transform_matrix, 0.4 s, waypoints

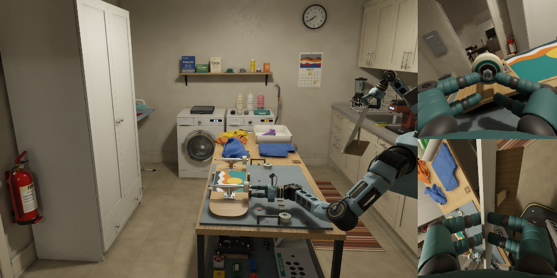R 483 -418 410, 42 13 -90, -86 -27 -44, 0, tips 19 -7 107, 19 5 107, -19 6 107, -19 -7 108. L 599 472 89, 70 71 0, 66 -65 -38, 19, tips 19 17 109, 19 -17 109, -19 -17 109, -19 17 109. Base. Camera -370 1493 738, 75 -60 -26, -63 -78 -1
right matrix: 0.297 -0.859 0.416 0.483 -0.955 -0.268 0.129 -0.418 0.001 -0.435 -0.900 0.410; gripper: 0.000; thumb: 0.019 -0.007 0.107; index: 0.019 0.005 0.107; middle: -0.019 0.006 0.107; ring: -0.019 -0.007 0.108
left matrix: 0.270 0.656 0.704 0.599 -0.265 -0.652 0.710 0.472 0.926 -0.379 -0.002 0.089; gripper: 0.019; thumb: 0.019 0.017 0.109; index: 0.019 -0.017 0.109; middle: -0.019 -0.017 0.109; ring: -0.019 0.017 0.109
base: 0.000 0.000 0.000

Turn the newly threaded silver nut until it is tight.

right matrix: 0.298 -0.859 0.418 0.483 -0.955 -0.268 0.129 -0.418 0.001 -0.437 -0.899 0.411; thumb: 0.019 0.003 0.098; index: 0.019 -0.007 0.097; middle: -0.019 -0.007 0.096; ring: -0.019 0.009 0.090
left matrix: 0.270 0.657 0.704 0.599 -0.268 -0.651 0.710 0.472 0.925 -0.381 0.000 0.089; gripper: 0.003; thumb: 0.019 0.008 0.109; index: 0.019 -0.009 0.109; middle: -0.019 -0.009 0.109; ring: -0.019 0.009 0.109
